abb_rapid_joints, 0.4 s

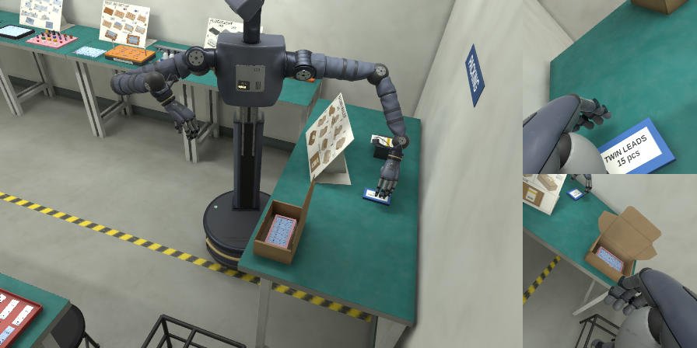R joints 38 71 -21 128 102 -78 -20, 389 -240 1144, 0 0 -100, 38 93 0, 46, tips 15 16 124, 21 77 126, 4 77 125, -13 77 121, -27 79 109. L joints -26 88 -21 73 165 -34 -92, 365 595 865, -1 -7 -100, -93 37 -2, 88, tips 16 5 124, 21 -99 125, 4 -98 125, -13 -99 122, -28 -99 105. Torso joints 794. Base. Camera 1585 -7 1956, -76 4 -65, 1 100 5
T_ROB_R: MoveAbsJ [37.5,71.5,-20.8,127.7,101.7,-78.4,-19.8], vmax, fine, tool0;
T_ROB_R: g_MoveTo 45.9;
T_ROB_R: Set_thumb [14.5,16.2,124.4];
T_ROB_R: Set_index [21.1,77.0,125.5];
T_ROB_R: Set_middle [4.0,77.2,125.0];
T_ROB_R: Set_ring [-12.6,77.5,121.3];
T_ROB_R: Set_little [-27.4,79.4,109.5];
T_ROB_L: MoveAbsJ [-26.4,88.4,-20.6,72.9,165.1,-33.9,-92.0], vmax, fine, tool0;
T_ROB_L: g_MoveTo 88.3;
T_ROB_L: Set_thumb [15.5,4.7,124.1];
T_ROB_L: Set_index [21.3,-98.7,125.3];
T_ROB_L: Set_middle [4.0,-98.5,125.2];
T_ROB_L: Set_ring [-12.7,-99.2,121.9];
T_ROB_L: Set_little [-27.9,-98.8,105.2];
Set_torso [794.0];
Set_base [0.0,0.0,0.0];

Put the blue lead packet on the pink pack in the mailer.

T_ROB_R: MoveAbsJ [37.7,71.5,-20.7,127.7,101.7,-78.5,-19.7], vmax, fine, tool0;
T_ROB_R: g_MoveTo 45.7;
T_ROB_R: Set_thumb [14.6,15.9,124.4];
T_ROB_R: Set_ring [-12.6,77.6,121.3];
T_ROB_R: Set_little [-27.4,79.5,109.4];
T_ROB_L: MoveAbsJ [-18.6,78.9,-18.6,67.5,146.4,-37.7,-83.1], vmax, fine, tool0;
T_ROB_L: g_MoveTo 80.9;
T_ROB_L: Set_thumb [15.5,-2.3,125.1];
T_ROB_L: Set_index [21.3,-95.7,125.3];
T_ROB_L: Set_middle [4.1,-96.5,125.2];
T_ROB_L: Set_ring [-12.7,-97.2,121.9];
T_ROB_L: Set_little [-27.9,-97.8,106.2];
Set_torso [793.0];
Set_base [-0.1,0.0,0.0];
